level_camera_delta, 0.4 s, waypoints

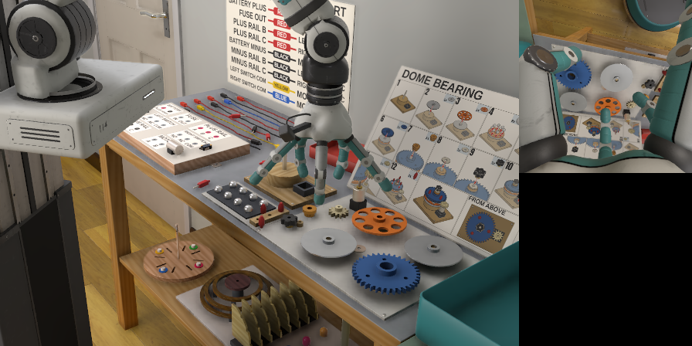R 108 484 1007, 0 100 -1, 11 1 99, 95, tips 0 -61 147, 112 -37 129, 31 43 147, -31 43 147, -112 -37 129. Base. Camera 682, 0 42 91, 100 0 0

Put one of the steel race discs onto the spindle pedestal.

R524570567501492499469t500514500i500500500m490485488r510485488l500500500
